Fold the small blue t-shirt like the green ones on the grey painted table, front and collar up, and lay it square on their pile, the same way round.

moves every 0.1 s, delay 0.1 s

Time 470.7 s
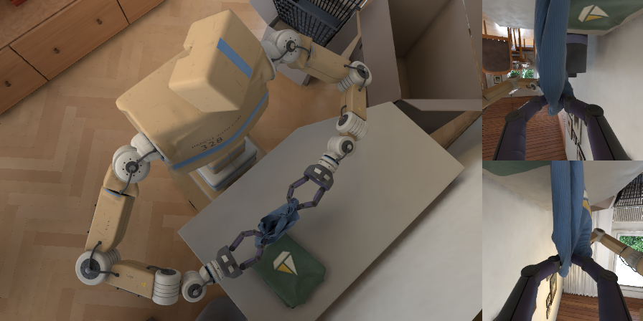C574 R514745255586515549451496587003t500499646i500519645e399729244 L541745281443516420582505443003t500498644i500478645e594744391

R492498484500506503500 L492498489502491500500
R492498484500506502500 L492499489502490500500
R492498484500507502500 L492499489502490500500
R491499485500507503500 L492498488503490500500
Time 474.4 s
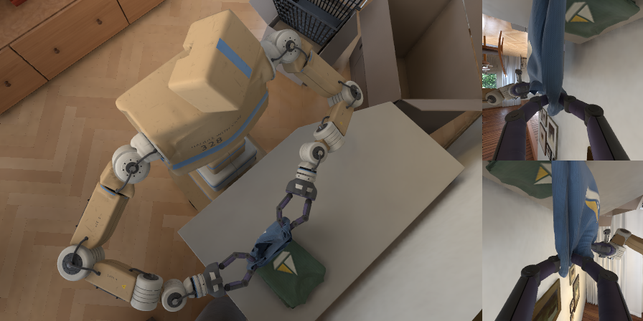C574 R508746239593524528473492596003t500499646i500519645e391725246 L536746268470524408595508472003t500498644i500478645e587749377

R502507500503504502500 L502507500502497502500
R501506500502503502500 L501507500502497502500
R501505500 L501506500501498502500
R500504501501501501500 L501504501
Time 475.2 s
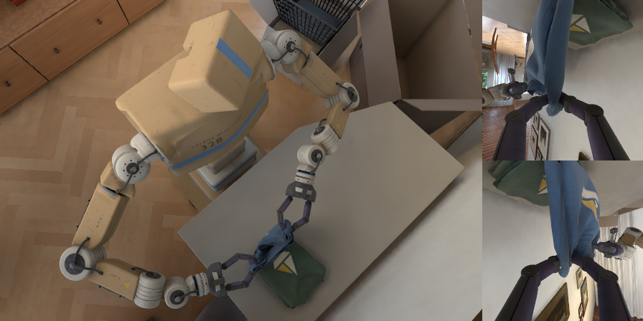C574 R509750238594526524479486597003t500500646i500519645e391726246 L537751267474526407596513477003t500498644i500478645e586751377

hold
hold
hold
L501498502
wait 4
R502499500501502501500 L502499499501498501500
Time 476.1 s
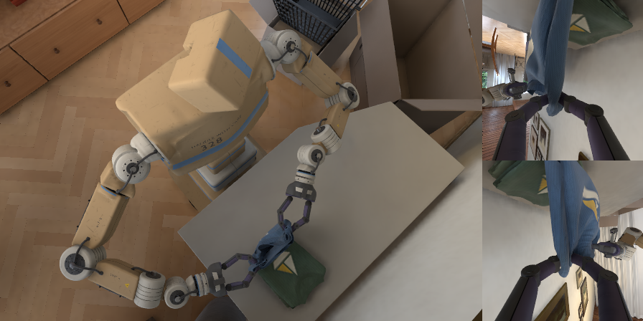C574 R509750238594526524479487597003t500500646i500519645e391726246 L538751267474526407596513477003t500498644i500478645e586751377

R504500498502505502500 L504500497502496502500
R508502494502507504500 L508502494503494503500
R511504491503509505500 L511504492505493504500
R513505490504509505500 L512505490506492504500
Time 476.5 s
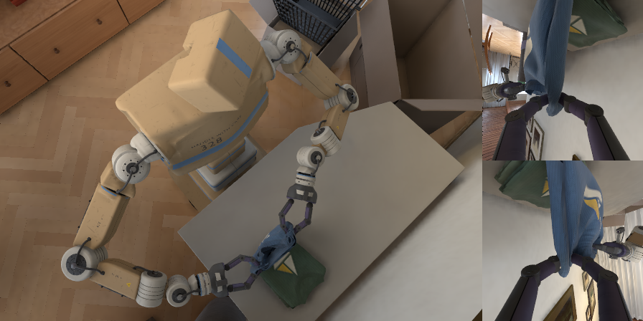C574 R512752235594529517488482598003t500500646i500519645e393727245 L541752264480529407597518485003t500498644i500478645e585751375

R513504490504509505500 L512505490506492504500
R513504490503509506500 L513505490505491504500
R513505489503509507500 L514505490506491505500
R513506489503508506500 L514506489506491505500
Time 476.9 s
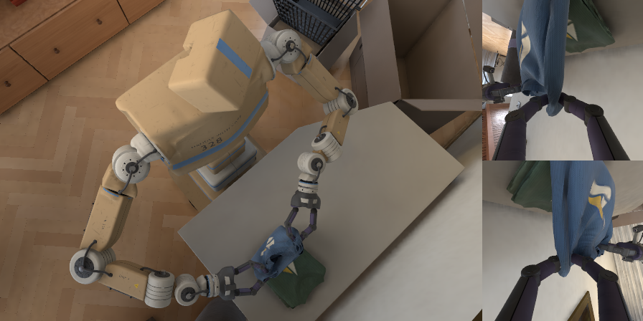C574 R517755230593536507502476597003t500500646i500519645e399728244 L546755259489536407597525498003t500498644i500478645e583749370

R513507489503508506500 L513507489506492504500t500491496i500512497
R513507489502508506500 L513508490506493503500t500492496i500510497
R513508490501507506500 L513508490506494502500
R513509491500506506500 L512509490506495501500i500511497
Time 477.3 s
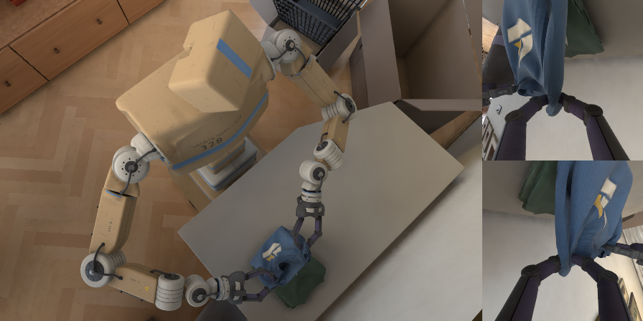C574 R523759224590543499514473595003t500500646i500519645e406730242 L552759253496544410595529510003t500498645i500478645e581747364

R512510490499506506500 L512510490506495501500t500491495i500512496
R512510490499506506500 L512511491505495501500t500489494i500516495
R511511491500506506500 L511511492505495501500t500487492i500519493
R511512492500506506500 L511512492506495501500t500485491i500522492
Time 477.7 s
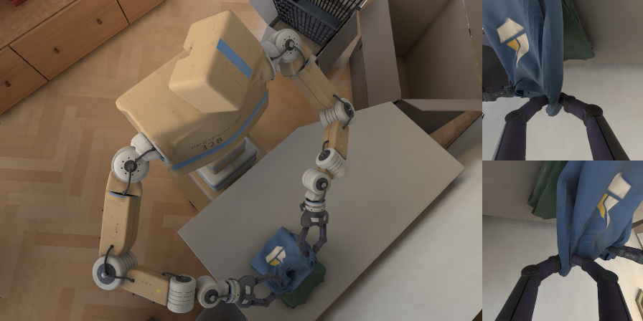C574 R528764219586551492524475594003t500500646i500519645e414730240 L557765249502551414594529519003t500497645i500478645e579746359

R510513492501506506500e521498498 L510513492506495502500t500484490i500525490
R510513492501506505500 L510514492505495502500t500482488i500528488
R510513492501505505500t500511494i500486495 L510514493505495502500
R509514494501505505500t500510495i500487496 L509514494505495501500
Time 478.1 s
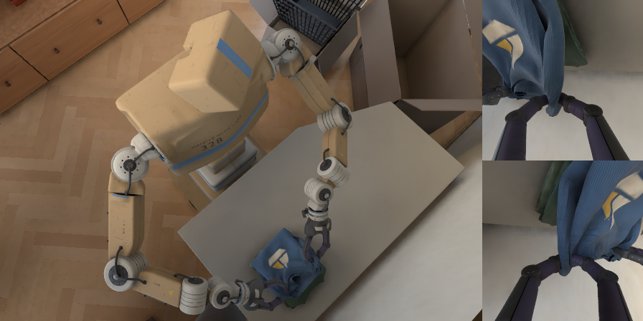C574 R532771215581557487533475591003t500500646i500520645e422730240 L561771244506558419591529528002t500497644i500479645e576744355

R508513494501505505500t500511494i500485495 L508514494505495501500
R506512496501504505500t500510495i500487496 L507512496504496501500
R504508497500503503500 L505507498502497501500
R502504499 L502503500
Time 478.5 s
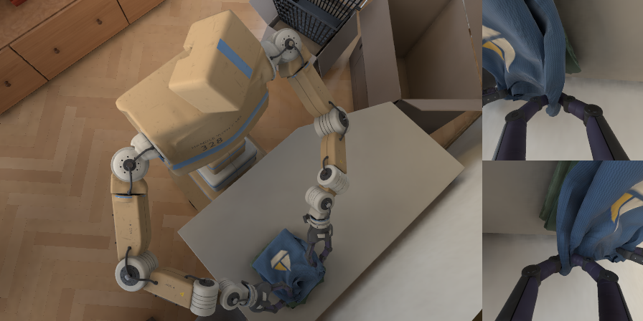C574 R535776213576562483539476589003t500501645i500520646e428731240 L564777242510563423589529534002t500497644i500479645e573743351

R500500500500501501500t500510494i500485495
Rt500509495i500486496
Lt500484489i500525490
Lt500486491i500522492
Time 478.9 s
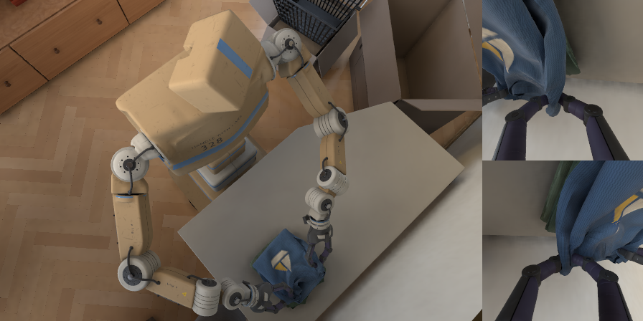C574 R535777212576563483540476588003t500501645i500520646e428731240 L564777242510563423589529535003t500498645i500478645e573743351

Lt500492495i500513496
Lt500493496i500510497
Ri500486495
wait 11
R501500501 L502501501501499500500
R502503499499501501500 L503504499
R503507497 L504507497502499500500
R504508496500501502500 L505509497502498501500t500491495i500513496
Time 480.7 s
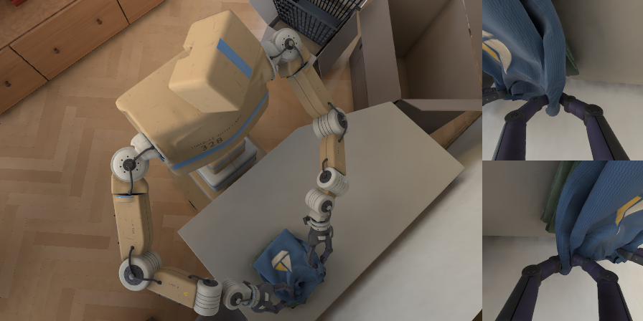C574 R536779211575564482541477588003t500501645i500520646e430731240 L565780241511564424589528536003t500498645i500478645e572743350

R504509496500501503500 L504509497502498501500t500489494i500516495
R504509497499501503500 L504510498503498500500t500487492i500519493
R504510497499501502500 L505511497t500485491i500522492
R504511497500502502500 L504511497502499500500t500484489i500525490
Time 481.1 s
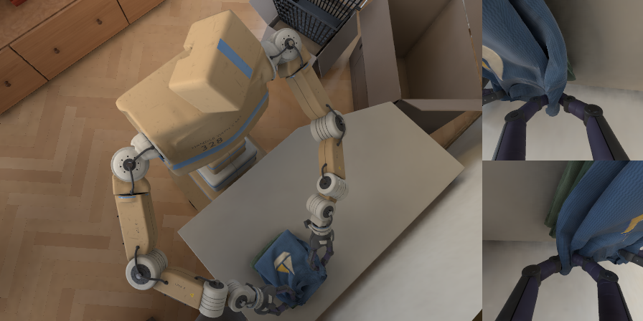C574 R537783209573566481542478588003t500501645i500520646e433732241 L566784239512567426588528539003t500497644i500478645e570742348

R503511497 L504511498502499500500t500482488i500528488
R503510498500501501500 L504510499
R502509499500501501500t500510495i500484495 L503508500501499499500
R502506500500501501500t500509495i500486495 L503506501
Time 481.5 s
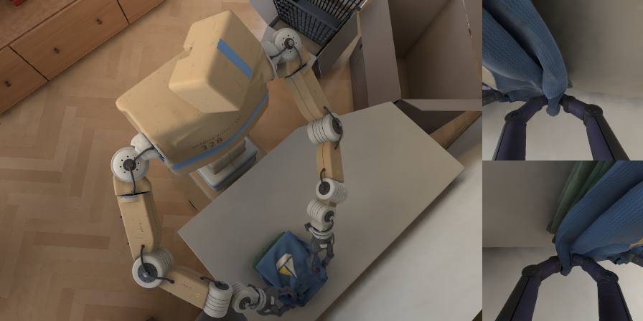C574 R539789208571568481544478587003t500501645i500520646e438733242 L568789237513568428587527541002t500497644i500478644e566741345

L502503501
R500500500
Rt500510495i500484495
Rt500512493i500481493
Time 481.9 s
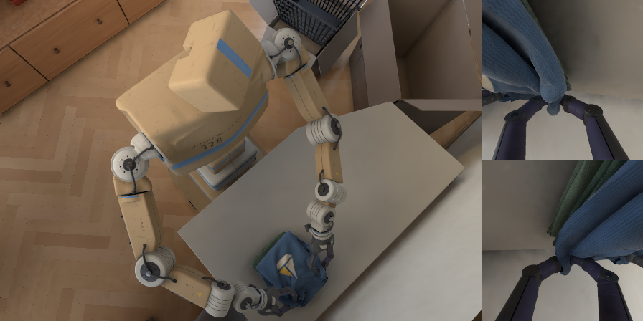C574 R539790207571568480545478587002t500501645i500520646e439734242 L568790237513568428587526541002t500497644i500478644e566741345

Rt500514492i500478491
Rt500516490i500475489
R499497502t500519488i500470486 L500498503
R497492503499500499500t500519487i500469485 L500494504499500500500
R495486503499499498500 L498489506498501500500
R494481505499497497500 L496482508496502500500
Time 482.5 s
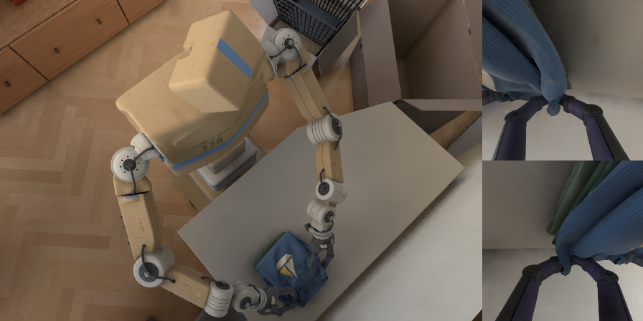C574 R538787208572567480544478587001t500502645i500520646e436733242 L568788237512567427588527540002t500497644i500479644e567741346

R492476507499497496500 L495477510496502499500
R491476508499497496500 L493477511496502499500
R490476508499496496500 L492477511495503499500
R490477509499495495500 L492477511495504499500
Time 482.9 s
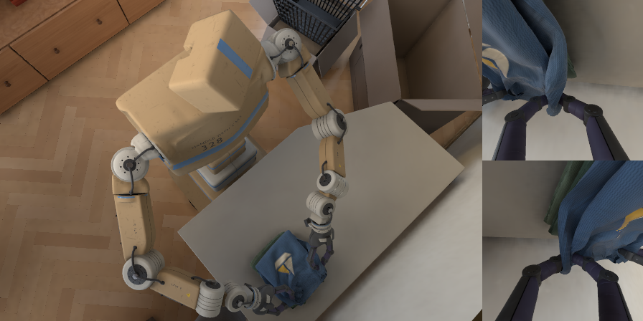C574 R535778211576563483538478590001t500502645i500520646e429732240 L565779241510562423589529535002t500497644i500478644e572743351

R490477509499496495500 L492477511495505499500e512498510
R489478510499496495500 L491478511495505498500
R489478511499495494500 L490478511495505498500
R489478511500495494500 L489479512495505499500
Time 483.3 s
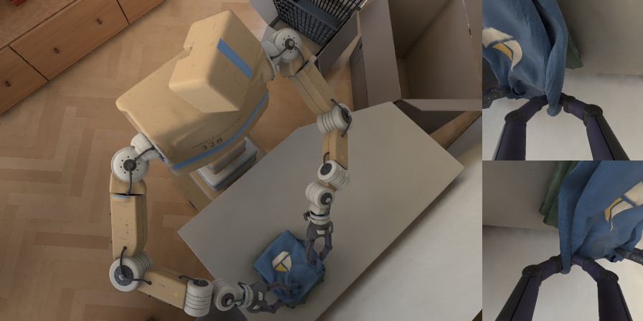C574 R531770215582556487531476592001t500502645i500520646e421730240 L561771245506557418592529527002t500497644i500478645e577743355

R488480512500495494500 L489480512494505499500
R487481513500494494500 L488481514494505498500
R485482513499493494500 L486482514494506498500
R485482513499493493500 L486483514494506498500
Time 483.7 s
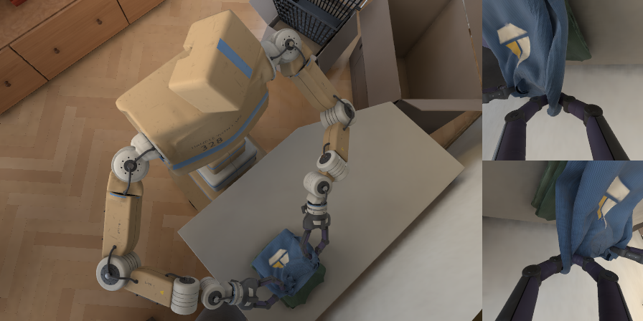C574 R526762219587550493522475594001t500502644i500520646e412729240 L556763249501550413594529518002t500497644i500478645e580745360

R484484514500493493500 L486484514493506499500
R484484514500493493500 L485485515493506499500
R484484515499492493500 L484486515493506498500t500484490i500525490
R484485515498492494500e481493503 L484486515494507497500t500485491i500524491
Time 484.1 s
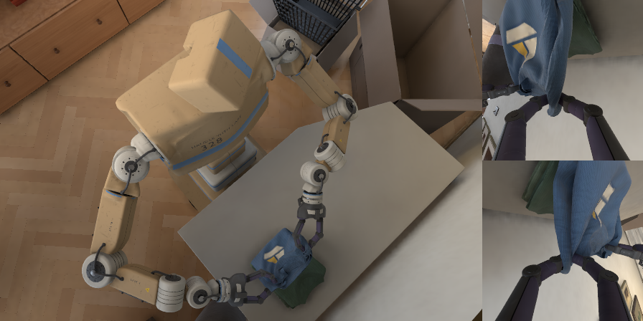C574 R520756225591541501510474596001t500502644i500520646e403729242 L550757255495541409596528507002t500497644i500478645e582747366

R484486514497492494500 L485487514494508496500t500487492i500521493
R484486514497492494500 L485486514494508496500t500493496i500512497
R484487514497492494500 L485487514494508496500i500511497
R484488513496491494500t500516490i500472488 L485488513494508495500
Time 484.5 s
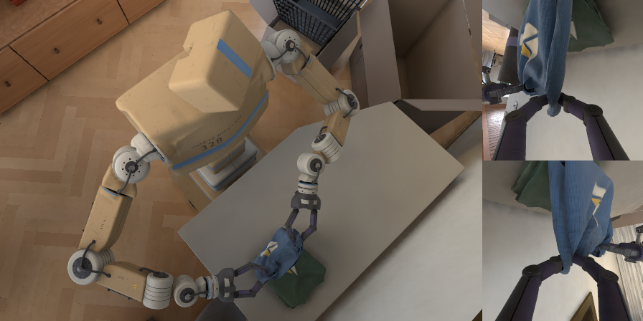C574 R514751231594534510498479598001t500503644i500520646e395726244 L543752260486534407597522494003t500497644i500478645e584748370

R485490511496491494500i500473488 L486490511494509495500
R486490509496491495500t500514492i500476490 L486490510495509496500
R488491508497491496500t500508496i500485495 L488491508496508497500
R492493506497493496500t500507496i500486495 L492493506496506497500
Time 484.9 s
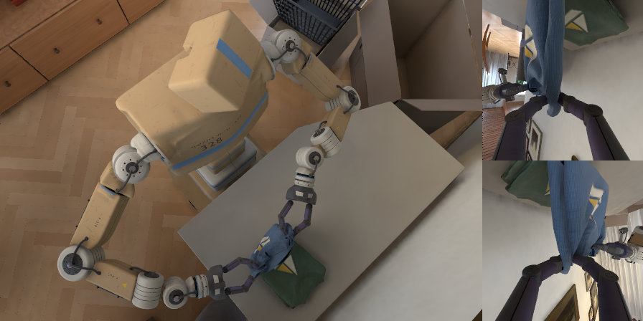C574 R508747235594528520484485597002t500502645i500521646e390724246 L537748264477528407597516481003t500497644i500478645e586749373

R496496504498495497500 L496496504497504498500
hold
hold
L500498501
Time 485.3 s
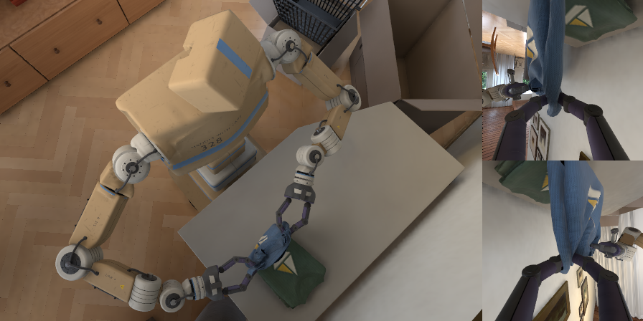C574 R507747236594526524479487597002t500502645i500521646e390724246 L536747265474526407596513477003t500497644i500478645e586749374

hold
hold
hold
hold
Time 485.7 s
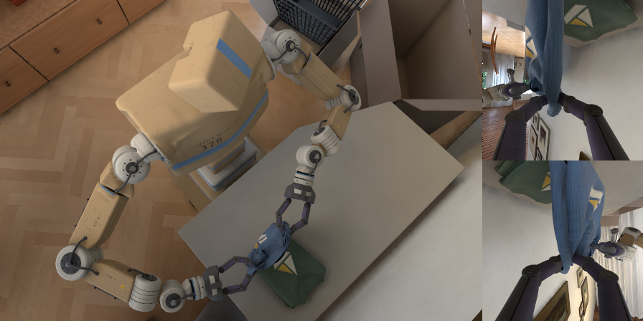C574 R507747236594526524479487597002t500502645i500521646e390724246 L536747265474526407596513477003t500497644i500478645e586749374

hold
hold
hold
hold
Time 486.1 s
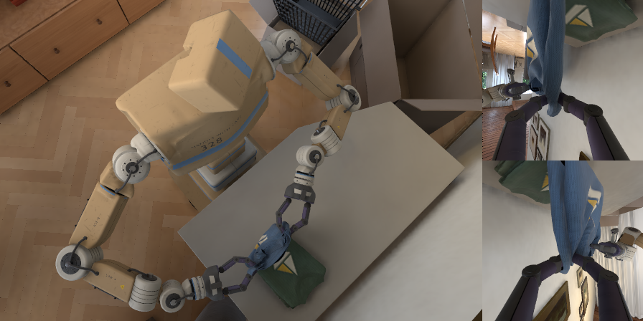C574 R507747236594526524479487597002t500502645i500521646e390724246 L536747265474526407596513477003t500497644i500478645e586749374

hold
hold
R500502501 L500503501
R500506500 L500506501
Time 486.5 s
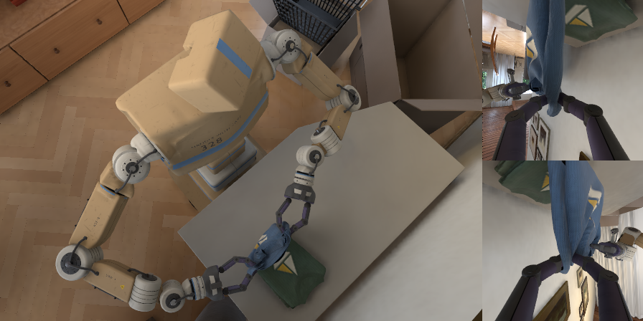C574 R507747236594526524479487597002t500502645i500521646e390724246 L536748265474526407596513477003t500497644i500478645e586749374

R500509500 L501508501
R500508500 L501507501
R500504501 L500504501
hold
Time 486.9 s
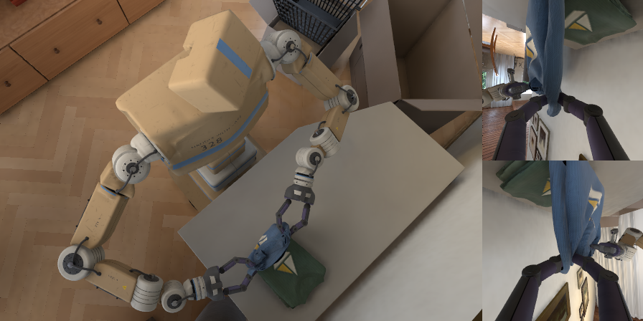C574 R507751235594526524479487597002t500502645i500521646e390725246 L536751264474526407596513477003t500497644i500478645e585751375

R500499501
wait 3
R502499500501502501500 L502500500501499501500
R504500498502504502500 L505501498502497502500
R508502495503506503500 L509503495503494503500
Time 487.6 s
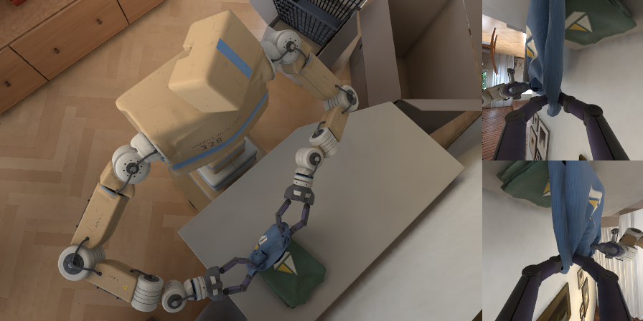C574 R507751235594527522481485597002t500502645i500521646e391726246 L537752264475527407597515478003t500497644i500478645e584751374

R511504492503508504500 L511504492504493504500
R512505491504509505500 L512505491504492504500
R512505491504509506500 L513505491505492504500
R512505491503508506500 L513505491506491504500
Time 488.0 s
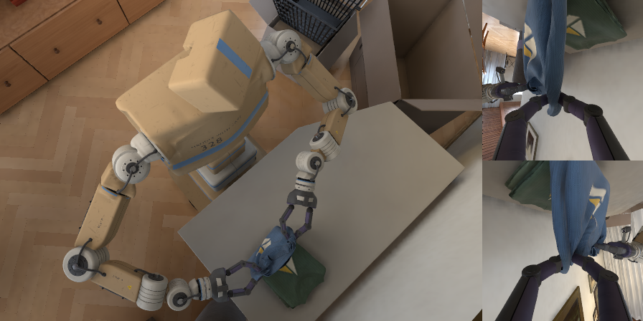C574 R512754231594531514493479598002t500502645i500521646e395727245 L541754260483531407597521489003t500497644i500478645e583751371

R513506490503508506500 L513505491506491505500
R513506490503508506500 L513507491506492505500t500493496
R513507490503508506500 L512507491506492504500
R513508491502508506500 L513508491506493503500
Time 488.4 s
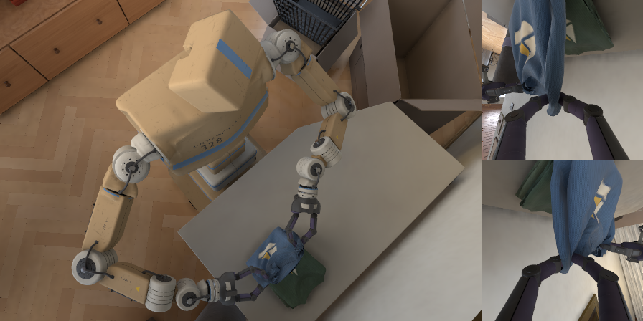C574 R517757225592538505506474596002t500502645i500520646e401729243 L547758255492539408596527503003t500497644i500478645e581749366

R513509492501507507500 L512508491506494502500
R512508492500506506500 L512509491506494501500
R512509491499506506500 L512510491505494501500i500513496
R511510492499506506500 L511511492505495501500i500511497
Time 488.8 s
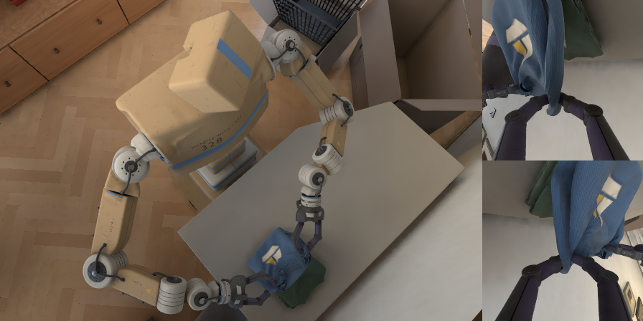C574 R522762221589546497517473595002t500502645i500520646e408730241 L552762251499546411595529514003t500497644i500478645e579748361

R511511493500506506500 L512511493506495501500
R511512493500506506500 L511511493506495502500t500491495i500514496
R511512493501506506500 L510513493506495502500t500492495i500513496
R510513493501506506500 L510514493505495501500t500490494i500516495
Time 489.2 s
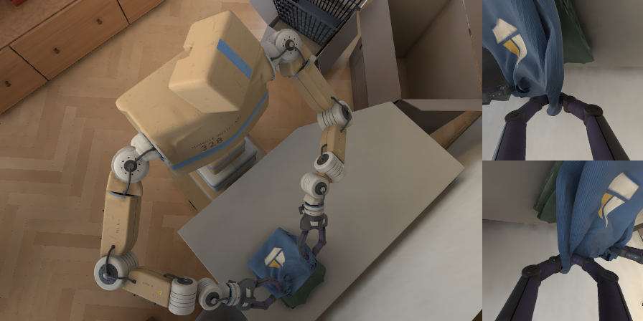C574 R526766217585553491526475593002t500501645i500520646e414730240 L556767247503553415593530522003t500497644i500478645e577746358

R509513494501505505500 L510514494505495501500t500488493i500519493
R509514495501505505500 L509514495505495502500t500486491i500522491
R508514495501505505500 L508513495505495502500t500484490i500525490
R506511496500504504500 L506511496504496501500t500482488i500528488
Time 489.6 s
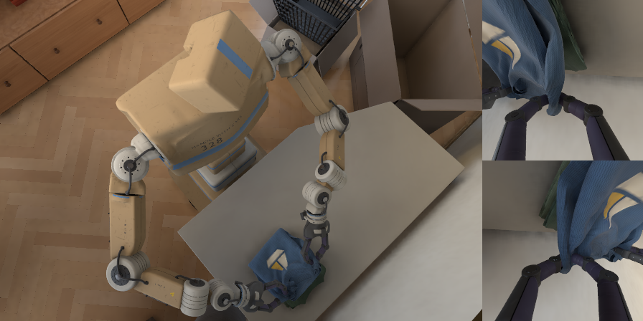C574 R531774214579560486535475590002t500501645i500520646e424731240 L561775243508560420590530531002t500497644i500479645e573745353

R504507498500503503500 L504508499503497501500
R502503499500502502500 L502503501
Lt500484490i500524490
Lt500490494i500515495
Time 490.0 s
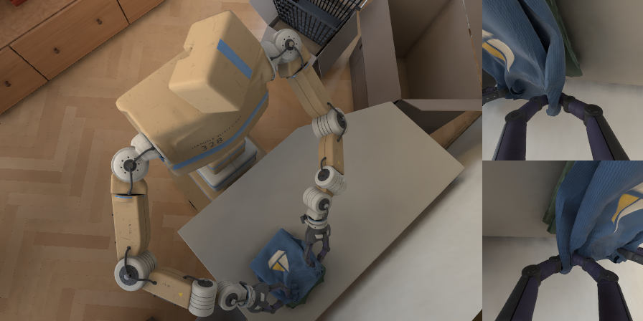C574 R533778212576563484539476589002t500501645i500520646e426732240 L562778242510563423589530535002t500497644i500479645e572745351

Lt500493496i500512497
Li500510497
Li500511497
Lt500493496
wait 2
R500500501500501501500 L501501501
R502503500 L502504500501499500500
R503506499500501502500 L504507499502499500500t500492495i500513496
R503509498499501503500 L505508499502498500500t500493496i500511497
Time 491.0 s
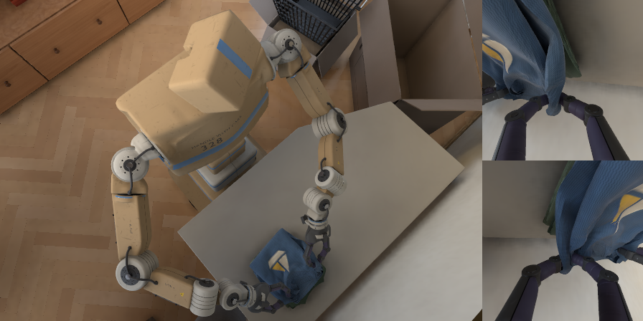C574 R533779212575564483540476588002t500501645i500520646e428732240 L563780242510564424589529536003t500498644i500478645e571744351

R504510498499502503500 L504510499503498500500t500492496i500513497
R504510498499502502500 L504511499503498500500t500490494i500516495
R503510498500502502500 L504510499t500487492i500519493
R503510499500501502500 L504510499501499500500t500485491i500522491
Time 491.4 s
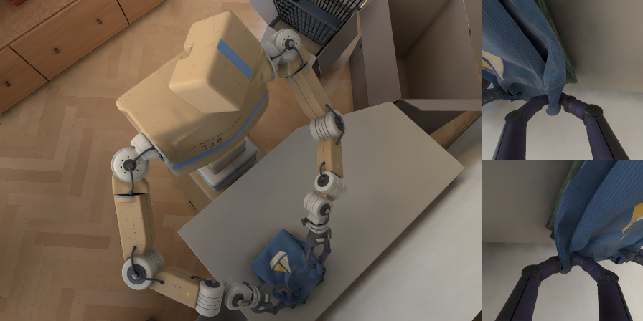C574 R535784210572566481543478588002t500501645i500520646e432733241 L565785240512567426588528539003t500497644i500478645e569744349

R503510499500501501500 L504511499502499499500t500484490i500525490
R503511499500501501500 L504510499t500482488i500528488
R502508499t500509495i500484495 L503508500
R501505500500501501500t500508496i500486496 L502506501
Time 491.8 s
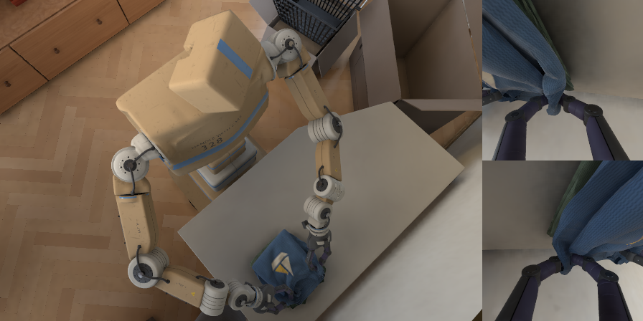C574 R536789209571568481544478587002t500501645i500521646e435735242 L566789239513568428588526540002t500497644i500479645e567744347

R500503501t500509495i500484495 L501504502
Rt500512494i500481493
Rt500514492i500478491
Rt500515491i500474490
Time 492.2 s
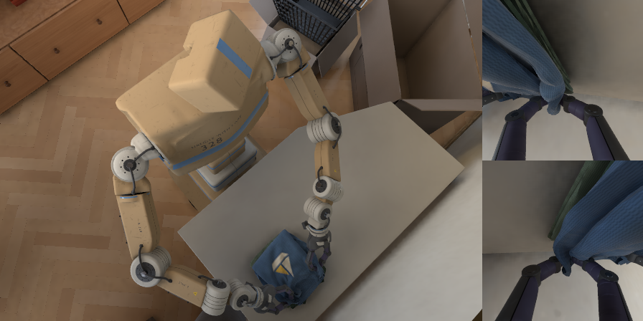C574 R536790209571568481545478587001t500502644i500520646e435735242 L566790239513567427588527540002t500497644i500479645e567744347

Rt500517489i500471487
Rt500519487i500469485
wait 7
R499499500t500516490i500471487 L502501503t500485490i500526490
R499499499499501500500t500500497i500483494 L503500503t500501497i500515496
R499498499499502500500t500483501i500499500 L504500503t500521501i500501500
R498498498t500478501i500506501 L504500503t500525501i500494502
R498498498500502501500t500476501i500508502 L503499503t500523501i500492502
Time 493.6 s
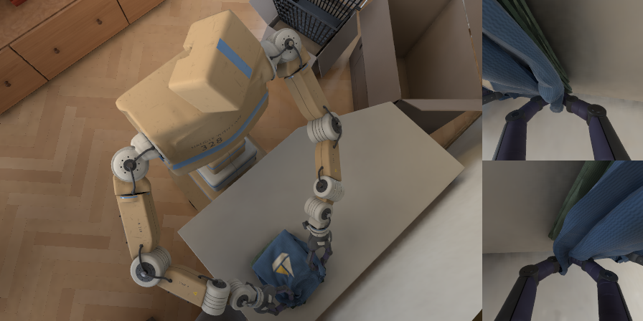C574 R536790208570568479546479586010t500492645i500519645e435735242 L567790239513568427587527540012t500508644i500479645e568744347

R499498499i500508501 L502499503501500500500t500518501i500493502
R499497500500501500500t500493500i500506501 L502498503t500507501i500495502
R499497500 L502498502t500501500i500496501
R499497499500501500500 L502498502
